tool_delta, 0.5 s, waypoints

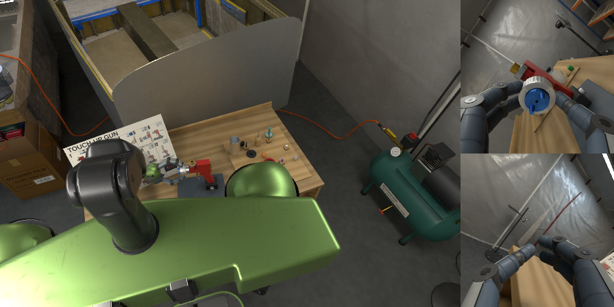R -416 1111 369, -99 -13 -7, 4 -68 73, 4, tips 0 -11 146, 12 10 147, -12 9 146. L -221 1017 697, 99 0 14, 7 87 -49, 38, tips 0 29 145, 12 -26 145, -12 -26 146. Base. Camera 2066, -1 79 61, 100 1 0

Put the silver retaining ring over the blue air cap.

R500500500500500500499t500500500i500499499m500500500 L500500509500500499485t500486497i500512497m500510498 B500500500
